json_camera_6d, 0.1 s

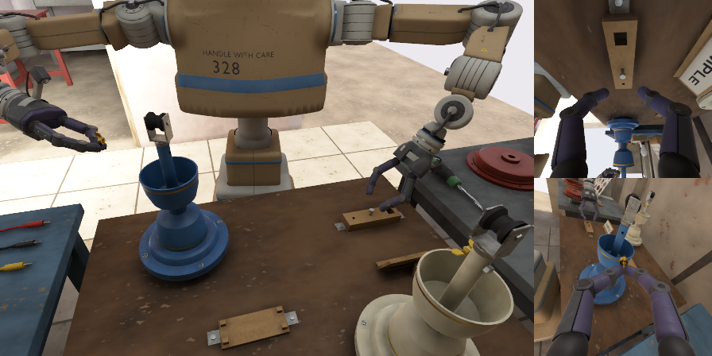R -304 -58 533, 90 43 -1, -16 32 -93, 0, tips 0 -6 146, 0 7 147. L 259 47 706, -50 76 43, 24 59 -77, 41, tips 0 29 146, 0 -28 146. Base. Camera 1263, 1 -79 -61
{"right": {"position": [-0.304, -0.058, 0.533], "rotation": [0.400, -0.843, -0.360, -0.164, 0.320, -0.933], "gripper": 0.000, "thumb": [0.000, -0.006, 0.146], "index": [0.000, 0.007, 0.147]}, "left": {"position": [0.259, 0.047, 0.706], "rotation": [0.833, 0.276, 0.479, 0.245, 0.593, -0.767], "gripper": 0.041, "thumb": [0.000, 0.029, 0.146], "index": [0.000, -0.028, 0.146]}, "base": [0.000, 0.000, 0.000]}

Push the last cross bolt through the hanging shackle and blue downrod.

{"right": {"position": [-0.304, -0.059, 0.533], "rotation": [0.399, -0.843, -0.360, -0.165, 0.321, -0.933], "gripper": 0.000, "thumb": [0.000, 0.004, 0.141], "index": [0.000, -0.008, 0.139]}, "left": {"position": [0.259, 0.049, 0.709], "rotation": [0.833, 0.276, 0.479, 0.245, 0.593, -0.767], "gripper": 0.036, "thumb": [0.000, 0.025, 0.146], "index": [0.000, -0.024, 0.146]}, "base": [0.000, 0.000, 0.000]}
